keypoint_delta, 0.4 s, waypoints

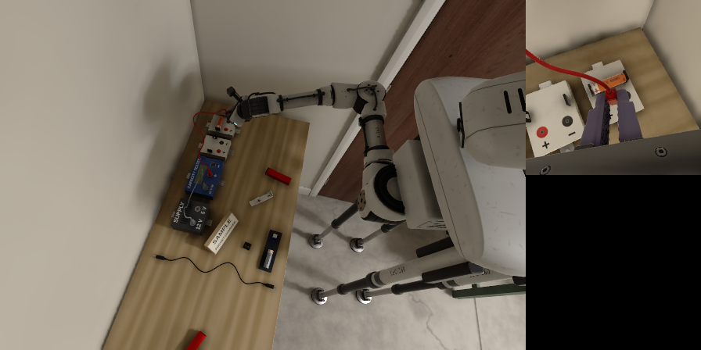R -60 900 726, -49 76 43, 43 -22 88, 11. Base. Camera 1036, 7 89 45, 100 -8 0

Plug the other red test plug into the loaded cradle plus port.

R504552511478488484471501465 B500500500
